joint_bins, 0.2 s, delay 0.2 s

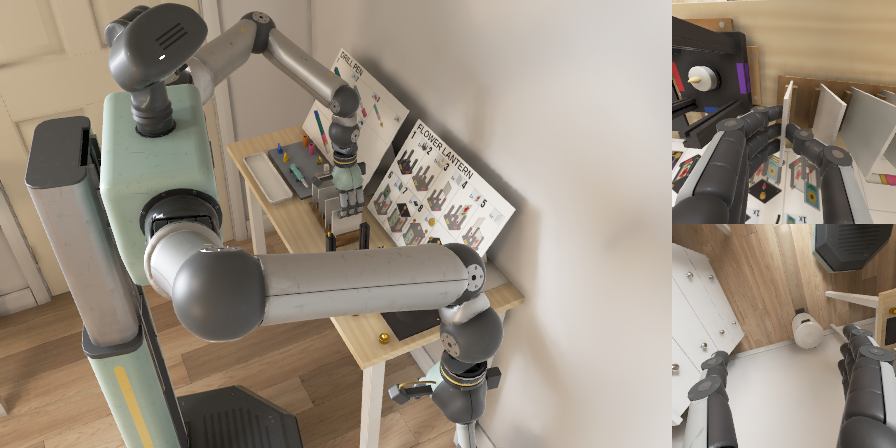R joints -5 127 -3 105 -70 33 22, 413 -530 354, 0 0 -100, 0 100 0, 126, tips 0 -75 145, 23 74 147, 0 74 147, -23 74 147. L joints 93 55 -114 111 -64 -3 62, 468 268 105, 1 -11 -99, -14 98 -11, 0, tips 0 8 144, 23 -7 146, 0 -7 146, -23 -7 146. Torso joints 760. Base. Camera 135 -968 1209, 18 72 -67, 97 -24 0

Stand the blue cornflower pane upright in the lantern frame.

128 128 128 128 128 128 128 255 128 128 128 128 128 128 128 128 128 128 128 128 136 131 133 134 119 134 132 0 128 128 128 128 128 128 128 128 128 128 128 128 128 128 128 128
